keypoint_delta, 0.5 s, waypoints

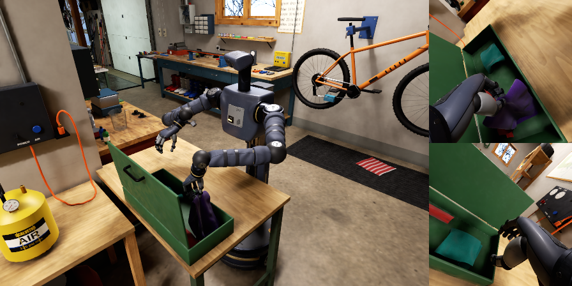R -271 663 1196, -20 97 -17, -74 -26 -62, 51, tips 15 14 124, 21 80 125, 4 80 125, -12 80 122, -27 83 109. L -87 748 920, 21 96 -20, 70 -29 -66, 0, tips 16 -45 122, 22 -57 126, 4 -56 124, -12 -51 122, -28 -53 109. Base. Camera 926, -1 46 89, 100 2 0

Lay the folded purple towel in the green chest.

R500500500504501503497499497t500500500m500500500r500500500l500500500 L438575555520487480521492479t503480490i497516494m500506497r500500500l500499500
